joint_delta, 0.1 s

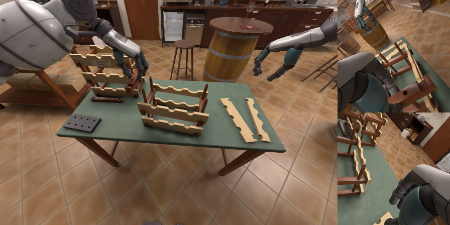R joints 118 76 -78 111 98 -66 -5, 667 -355 335, 0 0 -100, 77 64 0, 31, tips 21 32 153, 29 83 154, 5 84 155. L joints 103 58 -62 107 113 -78 -41, 648 194 311, 1 -3 -100, -2 100 -3, 19, tips 21 -36 153, 30 -74 155, 6 -77 153. Torso joints 443. Base. Head 5 50. Camera 211 7 594, 64 5 -77, 8 -100 0

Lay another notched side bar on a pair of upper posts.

R500500500501500500501501t500500500i500500500m500500500 L513452486462516469443485t504479494i499515495m500505498 B500500500 E500500
